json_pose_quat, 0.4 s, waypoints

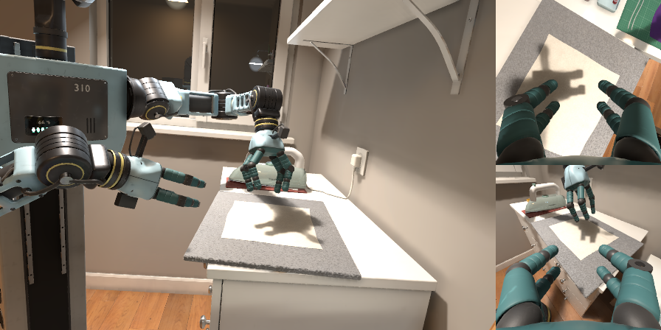R 420 107 996, 1 93 -36, 100 2 6, 56, tips 19 -36 131, 19 37 131, -19 37 131, -19 -37 131. L 444 338 973, 34 -25 -91, -40 -91 9, 57, tips 19 36 131, 19 -37 131, -19 -37 131, -19 37 131. Camera 898 -252 1182, -65 73 -21, 73 68 9
{"right": {"position": [0.420, 0.107, 0.996], "rotation": [0.385, -0.566, -0.599, -0.414], "gripper": 0.056, "thumb": [0.019, -0.036, 0.131], "index": [0.019, 0.037, 0.131], "middle": [-0.019, 0.037, 0.131], "ring": [-0.019, -0.037, 0.131]}, "left": {"position": [0.444, 0.338, 0.973], "rotation": [0.089, 0.957, -0.192, 0.197], "gripper": 0.057, "thumb": [0.019, 0.036, 0.131], "index": [0.019, -0.037, 0.131], "middle": [-0.019, -0.037, 0.131], "ring": [-0.019, 0.037, 0.131]}}

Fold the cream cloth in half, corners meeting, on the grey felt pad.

{"right": {"position": [0.442, 0.183, 0.974], "rotation": [0.363, -0.561, -0.665, -0.335], "gripper": 0.054, "thumb": [0.019, -0.035, 0.131], "index": [0.019, 0.035, 0.131], "middle": [-0.019, 0.035, 0.131], "ring": [-0.019, -0.035, 0.131]}, "left": {"position": [0.509, 0.340, 0.964], "rotation": [0.133, 0.898, -0.287, 0.307], "gripper": 0.054, "thumb": [0.019, 0.035, 0.131], "index": [0.019, -0.036, 0.131], "middle": [-0.019, -0.036, 0.131], "ring": [-0.019, 0.036, 0.131]}}
